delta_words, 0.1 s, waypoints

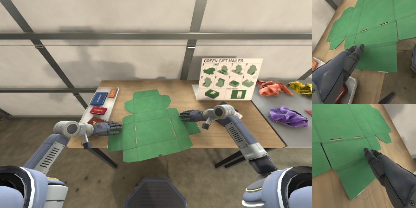R 242 624 362, 7 99 -7, -70 10 70, 30, tips 55 104 74, 27 144 97, 5 154 101, -18 145 98, -40 123 85. L -294 623 273, -7 99 -7, -70 -10 -71, 30, tips 55 -104 75, 27 -144 97, 3 -154 101, -18 -145 97, -40 -123 85. Base. Head 0 49. Camera 1402, 0 75 66, 100 0 0

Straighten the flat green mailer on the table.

R right 10 down 1 near 43 tipnear 1 ccw 3 close 2t501500501i500499500m500496504r500500500 L right 5 down 1 near 14 tipnear 1 ccw 1 close 2i500501501m504506507r500500500l500499500 B500500500 E504500
